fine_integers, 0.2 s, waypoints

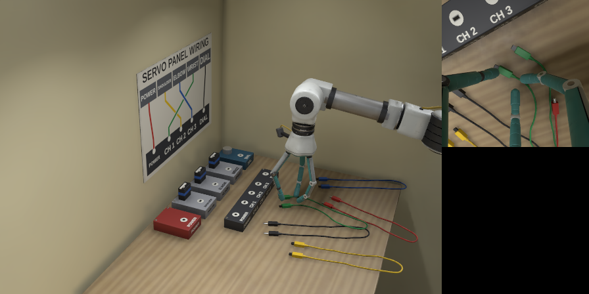R 567 -564 794, 3 1 -100, -93 -37 -3, 31, tips 0 -35 199, 13 8 199, -13 8 199. Base. Camera 503 700 1587, 19 -87 -46, -97 -22 1
56746,-56364,79424,-25796,17456,-225,3122,0,-3528,19938,1310,773,19947,-1349,771,19949,0,0,0

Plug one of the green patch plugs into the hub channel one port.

57306,-56166,78176,-25945,17230,-196,3128,0,-3519,19943,1303,792,19940,-1353,779,19944,-8,4,-1
